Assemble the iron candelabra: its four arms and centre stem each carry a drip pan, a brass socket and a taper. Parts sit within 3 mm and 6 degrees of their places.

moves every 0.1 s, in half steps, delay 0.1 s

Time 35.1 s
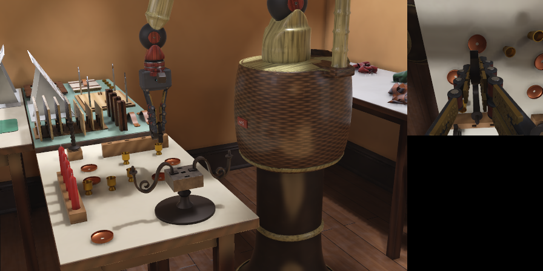C519 R465611599500600497407499463013e505446616

R537486390
R540488391
R538488392498500501500
R538490392
R536492396498500501500
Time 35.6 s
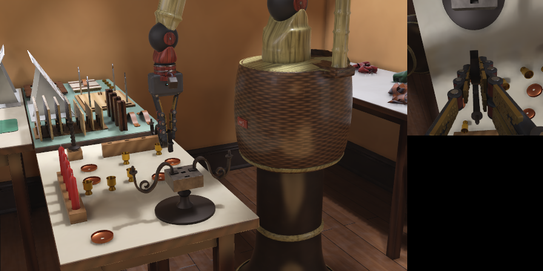C519 R474609571499600499407499464013e512445599

R533496410
R527498426500502500500
R518498449
R510498469
R504498488
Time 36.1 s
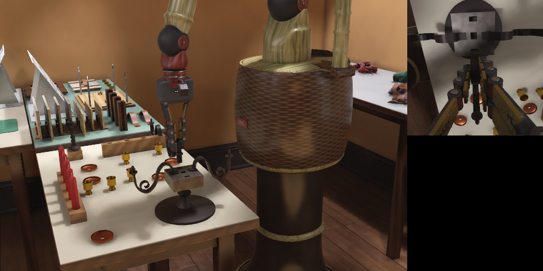C519 R481609552499600500407498464013e518447587

hold
hold
Re493498490
hold
hold
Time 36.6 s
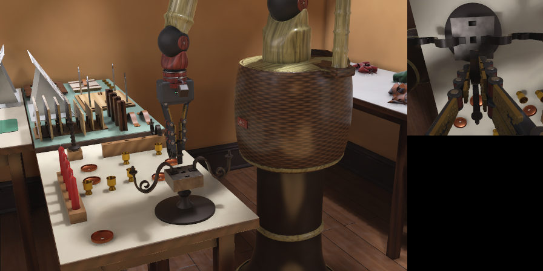C519 R481609551499600499407498464013e518447586

R501504504
R501510504
R501514504
R499512503
R502510503
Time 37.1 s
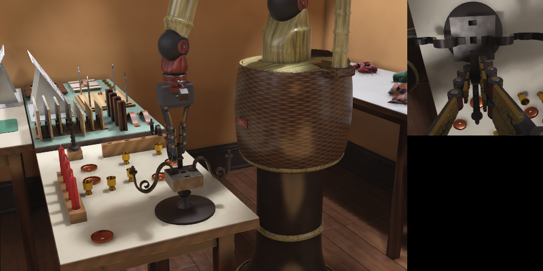C519 R481612551499600499407499464013e517449585

R502506503
R502506503
hold
hold
R502500503
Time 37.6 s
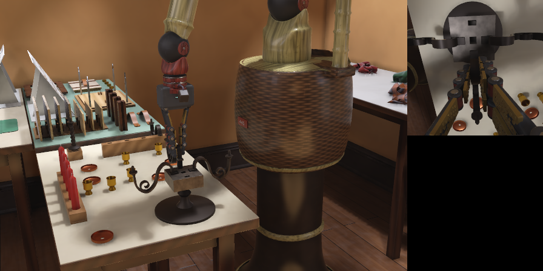C519 R481612551499600498407498465013e516450584

R502496503
R502490503
R502488503
R502488503
hold
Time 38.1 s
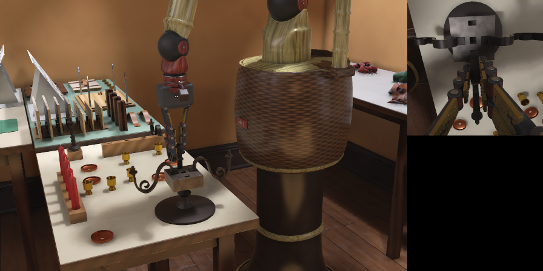C519 R481611551499600499407498464013e517449585

hold
hold
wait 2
R501494504
R500494507
hold
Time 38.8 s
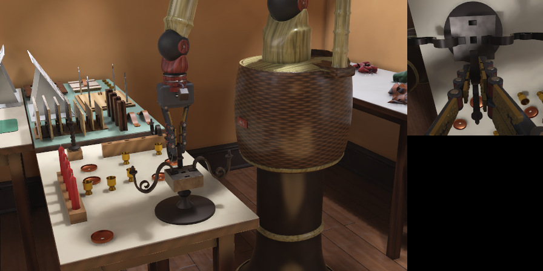C519 R481611551499600499407498464013e517449585

hold
hold
R501500502
R501506502
R502508503
R502506503
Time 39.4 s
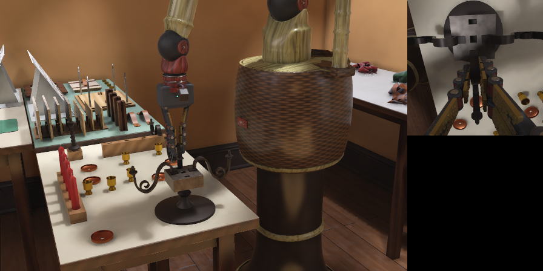C519 R481612551499600499407498464013e517449585

hold
R502500503
hold
hold
hold
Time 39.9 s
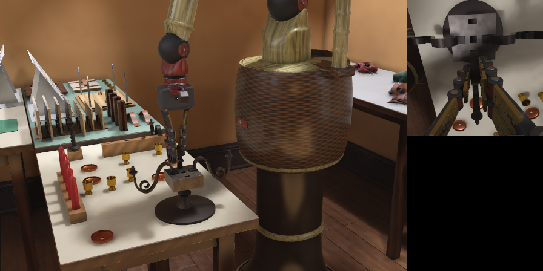C519 R481613551498600499407498464013e516450584

hold
R502504503
R502512503
R501520502
R501522502
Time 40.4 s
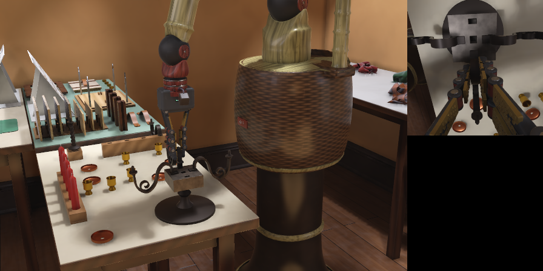C519 R481615551498600499407498464013e515451584

R501518502
R502510503
hold
hold
R501500502500500500512
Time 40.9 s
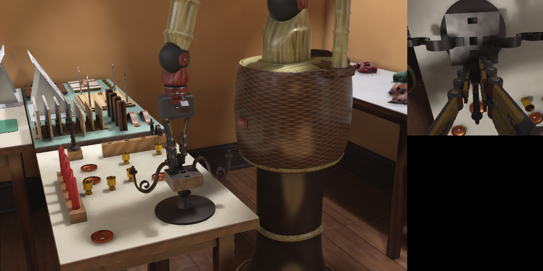C519 R481619551498600499407498464013e514454582

hold
hold
hold
hold
R501498502
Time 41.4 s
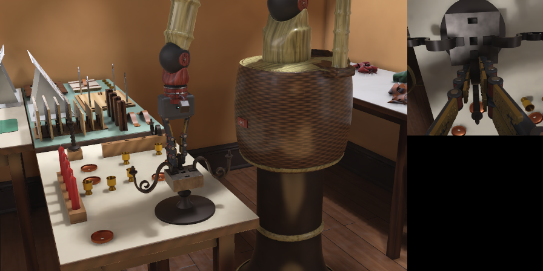C519 R481619551498600499407498464015e514455582

hold
hold
hold
hold
R501480502
R501462502
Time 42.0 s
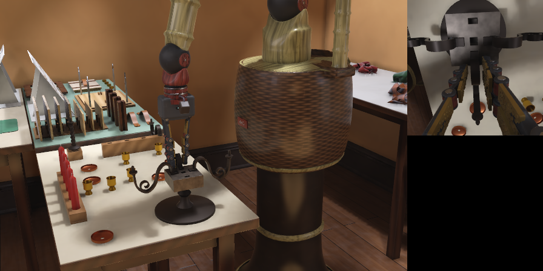C519 R481620551498600499407498464025e513455582

R501444502
R501438509
R495446525
R490460550499498498509
R483478582
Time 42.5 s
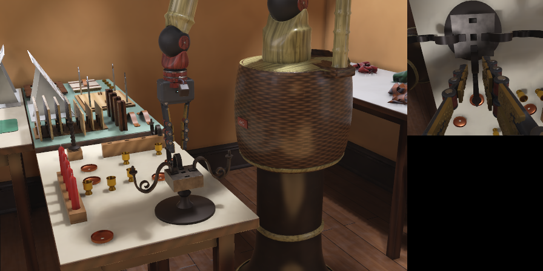C519 R481608553498600499407498464025e518446587

R477486605
R477494619
R475498621500500500500
R477504619499500498500
R477506619
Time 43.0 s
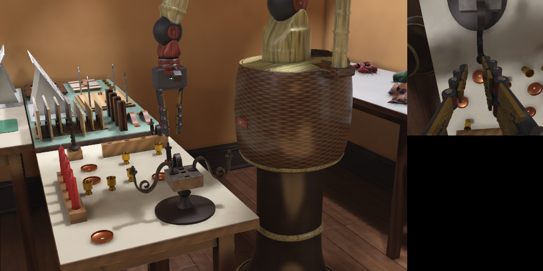C519 R475605578499600497407498464027e515441603

R478510621502498499500
R475510621
R475512621
R477514619500500500500
R478516621
